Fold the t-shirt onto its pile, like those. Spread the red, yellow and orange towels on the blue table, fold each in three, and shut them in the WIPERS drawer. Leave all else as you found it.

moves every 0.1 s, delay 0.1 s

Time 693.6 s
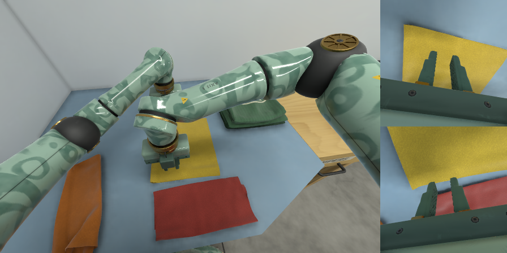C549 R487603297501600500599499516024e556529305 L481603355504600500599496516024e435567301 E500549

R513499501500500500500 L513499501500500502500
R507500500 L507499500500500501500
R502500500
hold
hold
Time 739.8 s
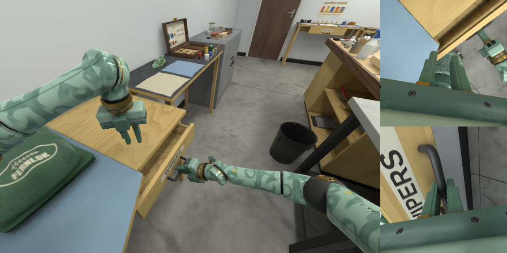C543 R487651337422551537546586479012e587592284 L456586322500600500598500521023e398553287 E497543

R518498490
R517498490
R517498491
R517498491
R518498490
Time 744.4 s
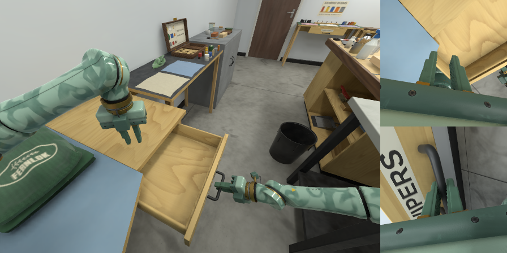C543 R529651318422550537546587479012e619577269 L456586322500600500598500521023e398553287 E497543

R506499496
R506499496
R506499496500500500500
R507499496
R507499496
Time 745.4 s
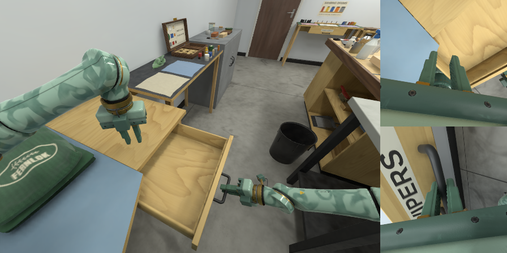C543 R534651315422550537546587479012e622573268 L456586322500600500598500521023e398553287 E497543

R507499496
R506499496
R506499496
R506499496
R506499496
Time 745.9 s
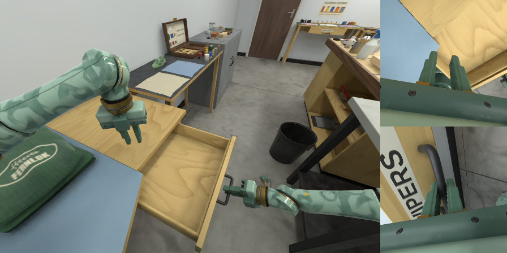C543 R537651314422550537546587479012e623572267 L456586322500600500598500521023e398553287 E497543

R506499496
R507499496
R507499496
R507499496
R506499496
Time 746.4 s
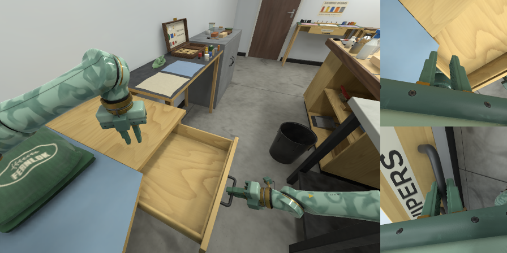C543 R540651313422550537546587479012e625570266 L456586322500600500598500521023e398553287 E497543

R506499496
R506499496
R506499496
R506499496
R507499496
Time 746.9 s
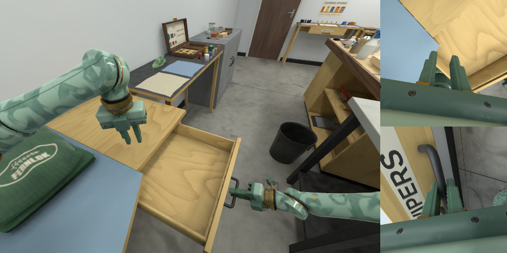C543 R543651311422550537546587479012e626569266 L456586322500600500598500521023e398553287 E497543

R507499496
R506499496
R506499496
R506499496
R507499496
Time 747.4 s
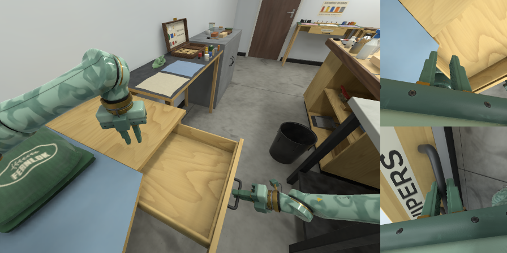C543 R546651310422550537546587479012e627568264 L456586322500600500598500521023e398553287 E497543

R507499496
R506499496
R506499496500500500500
R506499496
R507499496
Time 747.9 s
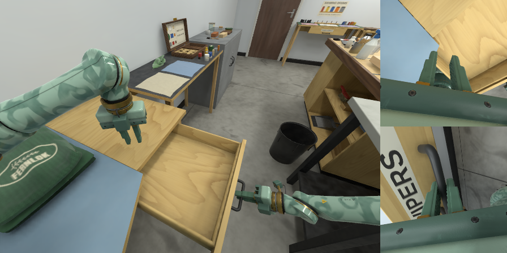C543 R549651309422550537546587479012e628566263 L456586322500600500598500521023e398553287 E497543

R507499496
R507499496
R506499496
R506499496
R506499496
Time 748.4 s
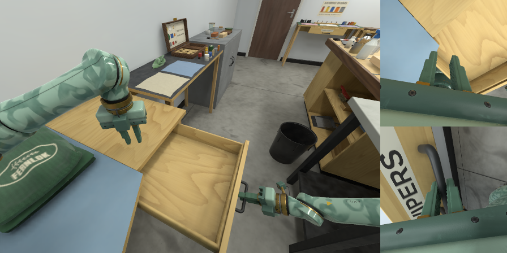C543 R551651308421550537546587480012e629565262 L456586322500600500598500521023e398553287 E497543

R506499496
R506499496
R507499496
R507499496
R509499495
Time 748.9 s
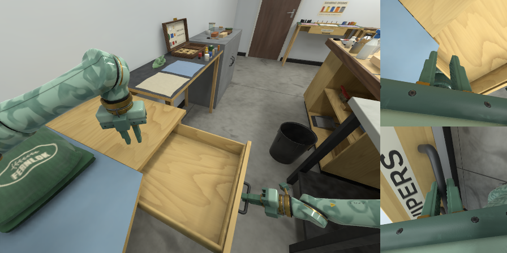C543 R553651306421550536545587480012e630564261 L456586322500600500598500521023e398553287 E497543

R500499499500500500500
hold
hold
hold
hold
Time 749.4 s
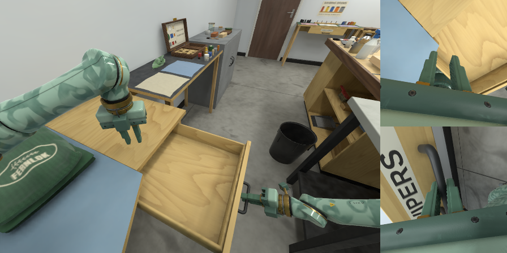C543 R553651307421550536545587480012e629564262 L456586322500600500598500521023e398553287 E497543

R501499499500500500526
hold
hold
hold
hold
hold
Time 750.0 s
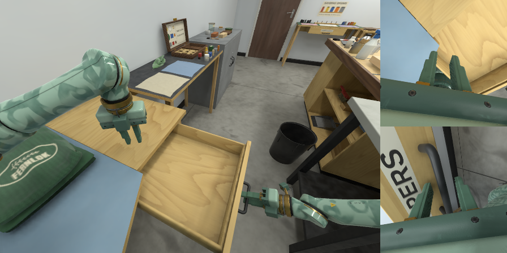C543 R553651307421550536545587480038e630564262 L456586322500600500598500521023e398553287 E497543

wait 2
R507496496499500498500
R514492493498500496500
R519486491497500494500
R520481491497501493500
R514474495499504490500
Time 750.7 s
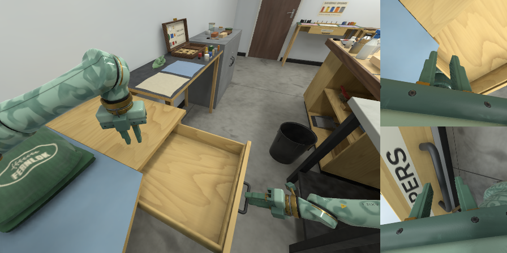C543 R559648304424555535550584477038e632558259 L456586322500600500598500521023e398553287 E497543

R508469500501506488500
R505466504502507488500
R504465506502508488500
R502466505502508488500
R501467503502507488500
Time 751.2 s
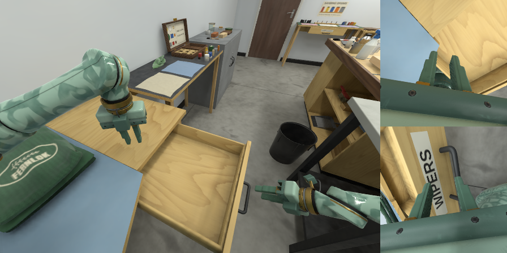C543 R564632305442569544564572472038e638547245 L456586322500600500598500521023e398553287 E497543

R496471505501503488500 L498499499
R488475508498498488500e497495517 L495498499
R476479512495495488500e492493542 L489496499
R465482516494493489500e484492561 L485494498
R458483519495493489500 L482492497e485488490
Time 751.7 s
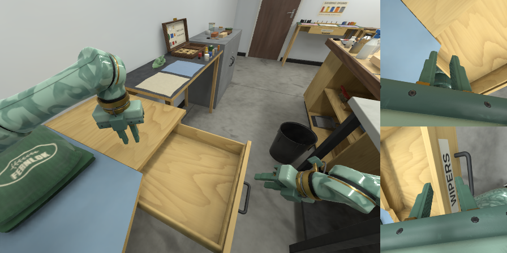C543 R559616308460580544578555469038e638545248 L454585322500600500598500521023e396552286 E497543

R459483520495493489500 L481493497e484488489
R462483516495492490500 L479493496500497500500
R465482512495492491500 L479493495500494500500
R465481504494491492500 L477492492500493500500
R464481497494490492500 L474491492500492500500
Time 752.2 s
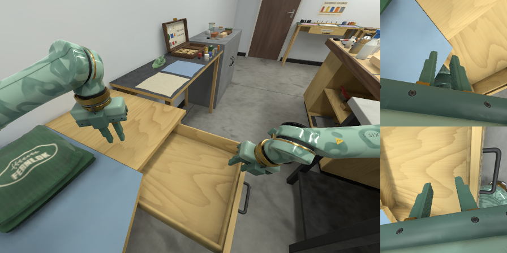C543 R538608317471591530590537477038e621536281 L443581320500600500597500526023e388548280 E497543

R463481491494490493500e460477530 L472491491500491500500
R461482487494491493500e457476527 L472492490500491500500
R460485484494491493500 L472492489500491500500
R460487483494490493500 L474493489500491500500
R461492483494490493500 L477496490499491500500
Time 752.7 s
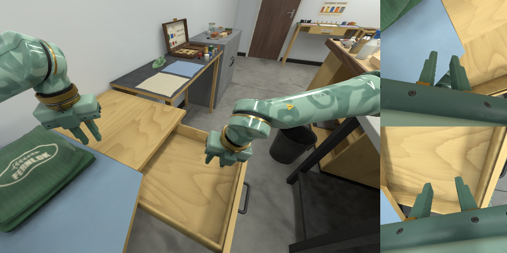C543 R517599312480597515597521491038e597525298 L429577315500600500591500541023e378544269 E497543

R461495485495490493500 L479497491499491500500
R461497486497490494500 L481498491500492501500
R461499487498490495500 L484499491500493501500
R461500487498490495500 L486500492500493500500
R461501487499491495500 L487500493500493500500
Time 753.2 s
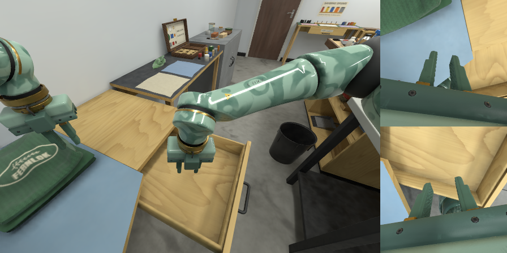C543 R496596303491600504599509508038e570522305 L418576310500600500584500555023e372542260 E497543

R463501487499491496500 L488499493500494500500
R467501487499492497500 L490499493500495500500
R474501490499493497500 L494499494500496500500
R481502493499495498500 L496500496500497500500
R489501496
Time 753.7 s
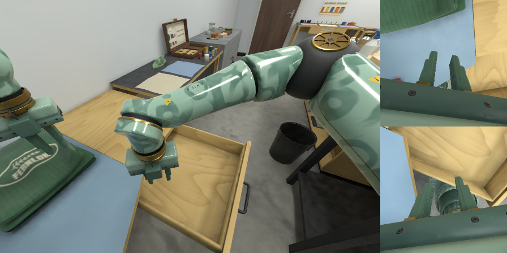C543 R477597297499600500597500524038e547522304 L412576307500600500577500563023e369542254 E497543

L499499499
hold
hold
hold
B499500504
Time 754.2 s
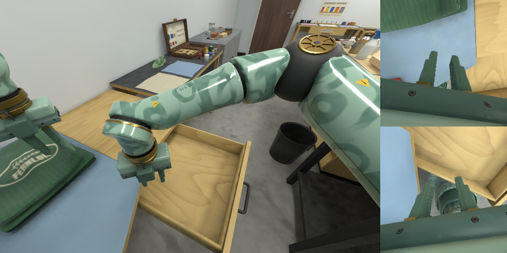C543 R474598296500600500597500526038e544523304 L411576306500600500577500564023e368542253 E497543

B498500513
B496499523
L500500499500499500500 B494498533
B492498543
L500499499500500500500 B491498552
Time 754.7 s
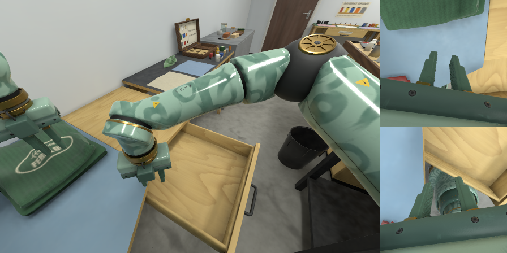C543 R474598296500600500597500526038e545523303 L412576307500600500576500565023e369542255 E497543

B490497560
B488496567
B487496572
B487496576
R500500499 B486496579
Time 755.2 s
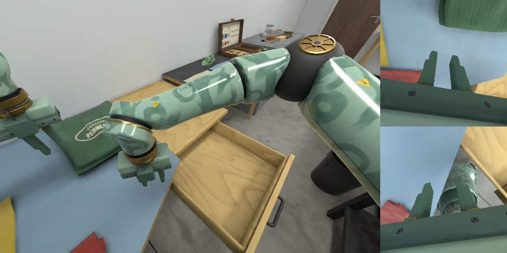C543 R474598296500600500597500526038e546523303 L411576307500600500576500565023e370542258 E497543

B486496580
B486496580
B486496578
B487496574
B488496570
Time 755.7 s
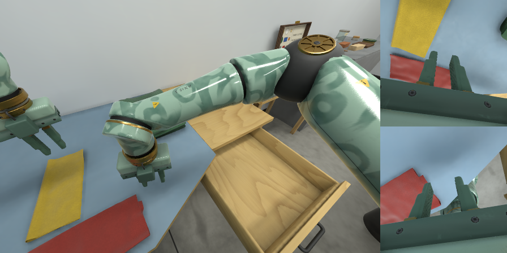C543 R474598296500600500597500526038e546523303 L411576307500600500576500565023e370542257 E497543

B489497564
B490497557
B491498548
B493498539
B495499529
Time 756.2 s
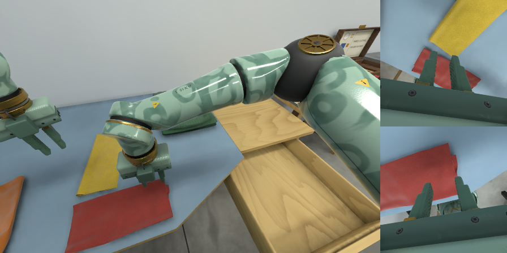C543 R474598296500600500597500526038e545523304 L411576307500600500576500565023e369542255 E497543

B497499519
hold
hold
hold
hold
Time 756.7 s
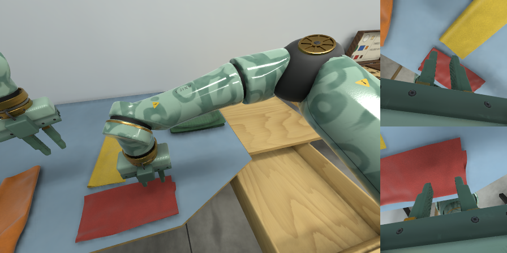C543 R474598296500600500597500526038e544523304 L411576307500600500576500565023e368542253 E497543

hold
R501504499500500500505
R502510498
R503515498
R503519497500500500497
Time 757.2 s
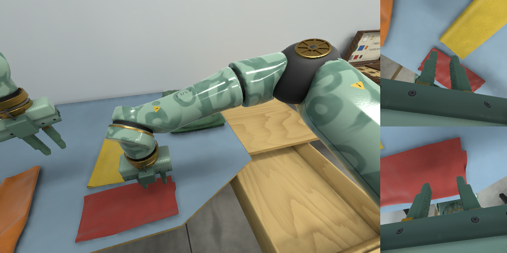C543 R475601295500600500597500526043e544524304 L411576307500600500576500565023e368542253 E497543

R503524497
R502526497
R502525497500501500500
R501522498
R501517499
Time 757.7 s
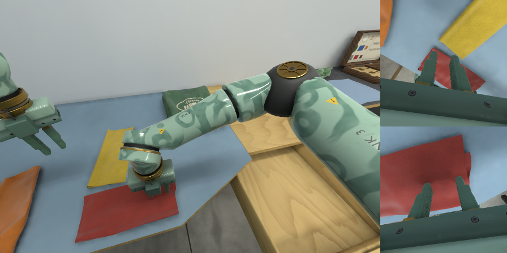C543 R476614294500600499597500525040e543532305 L411576307500600500576500565023e368542253 E497543

R500512499
hold
hold
hold
R500500500
R500502500
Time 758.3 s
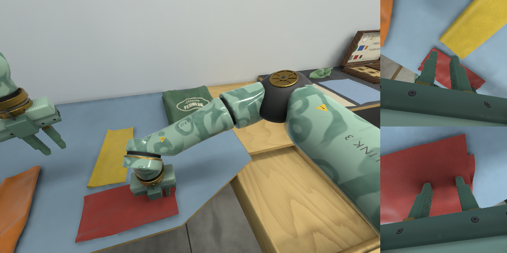C543 R476618294500600500597500525040e542535306 L411576307500600500576500565023e368542253 E497543

R501503500
R501503499
R500502499
R500502500
R500502500
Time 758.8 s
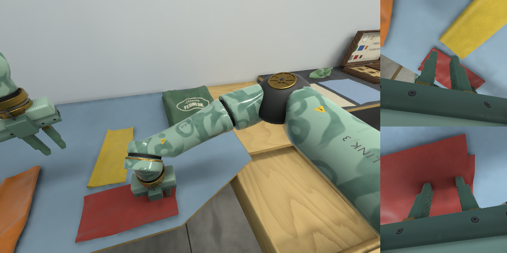C543 R476620294500600500597500525040e542536306 L411576307500600500576500565023e368542253 E497543

R500503500
hold
hold
R500503500500500500490
R500502500500500500490
R500502500500500500490
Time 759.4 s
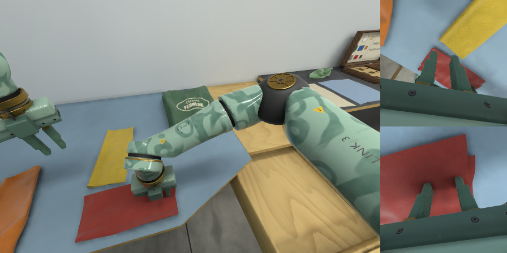C543 R476620294500600500597500525030e542536306 L411576307500600500576500565023e368542253 E497543

R500502500500500500490
R500502500500500500490
R500502499500500500490
R501502499500500500490
R501502499500500500494
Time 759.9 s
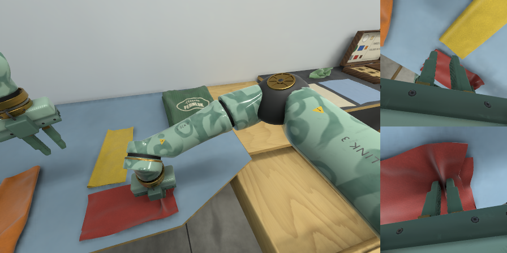C543 R476620294500600500597500524010e541536306 L411576307500600500576500565023e368542253 E497543

R500503500500500500495
hold
R500502499
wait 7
R500503500
hold
hold
R500502499
hold
hold
hold
hold
hold
R500503500
hold
hold
R500502499
